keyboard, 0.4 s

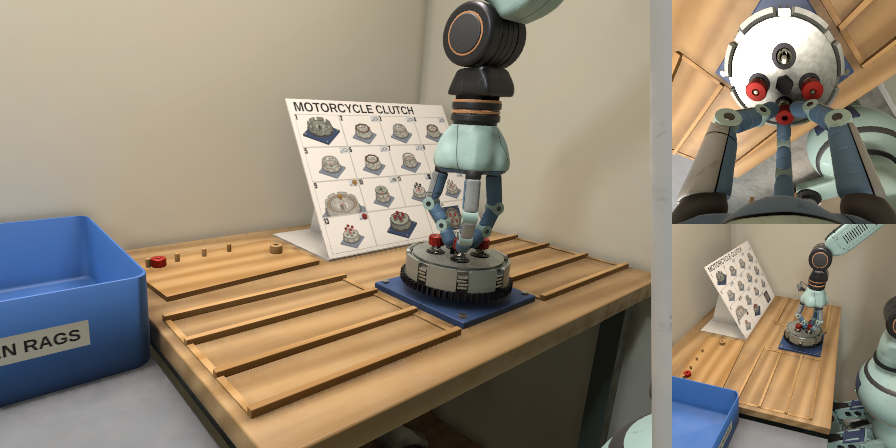R 174 166 614, 0 100 0, 79 0 -62, 17, tips 0 -16 146, 14 8 146, -15 8 146. Base. Camera 258, 1 24 97, 100 -4 0

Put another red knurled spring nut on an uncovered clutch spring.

> a1 r3 q39 z7 thumb 0 -6 0 index 6 3 1 middle -6 3 1
